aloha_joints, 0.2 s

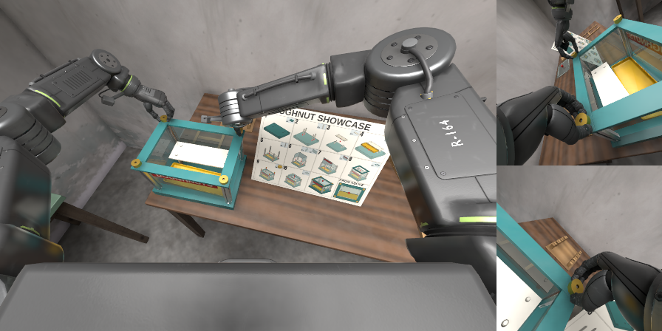R joints 98 8 -116 93 56 -69 105, 546 31 205, 1 0 -100, 99 -12 1, 16, tips 8 24 104, 21 52 105, 7 54 105, -9 36 47, -18 35 43. L joints 81 42 -90 48 127 -76 -87, 602 295 204, 0 0 -100, -8 100 0, 16, tips 16 -25 104, 20 -54 105, 5 -54 105, -8 -36 47, -18 -35 42. Torso joints 794. Base. Head 0 58. Camera 123 0 669, 52 0 -85, 0 -100 0
[1.405, 0.728, -1.577, 0.831, 2.211, -1.323, -1.523, 0.20, 0.016, -0.025, 0.104, 0.020, -0.054, 0.105, 0.005, -0.054, 0.105, -0.008, -0.036, 0.047, -0.018, -0.035, 0.042, 1.711, 0.140, -2.032, 1.627, 0.985, -1.207, 1.833, 0.20, 0.008, 0.024, 0.104, 0.021, 0.052, 0.105, 0.007, 0.054, 0.105, -0.009, 0.036, 0.047, -0.018, 0.035, 0.043, 0.794, 0.000, 0.000, 0.000, 0.000, 1.018]

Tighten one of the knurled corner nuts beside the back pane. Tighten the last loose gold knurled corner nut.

[1.407, 0.785, -1.587, 0.936, 2.200, -1.225, -1.395, 0.19, 0.017, -0.024, 0.104, 0.020, -0.055, 0.105, 0.004, -0.053, 0.105, -0.009, -0.035, 0.047, -0.018, -0.035, 0.043, 1.719, 0.176, -2.039, 1.652, 0.964, -1.118, 1.727, 0.21, 0.008, 0.023, 0.104, 0.021, 0.053, 0.105, 0.007, 0.055, 0.105, -0.009, 0.036, 0.047, -0.018, 0.034, 0.044, 0.794, 0.000, 0.000, 0.000, 0.000, 1.018]
